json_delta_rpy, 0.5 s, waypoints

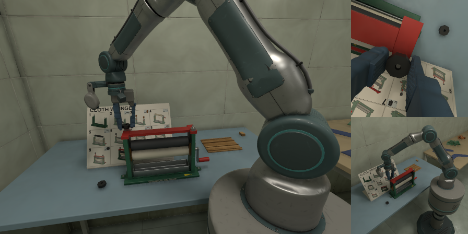R 304 493 232, -1 -1 -100, -29 96 0, 30. Base. Camera -294 220 481, 94 8 -33, 8 -100 -2

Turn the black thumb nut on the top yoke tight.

{"arm": {"position": {"x": 16.6, "y": -3.4, "z": 0.5}, "rotation": {"roll": 0.2, "pitch": -0.5, "yaw": -67.3}, "grip": 0.25}}
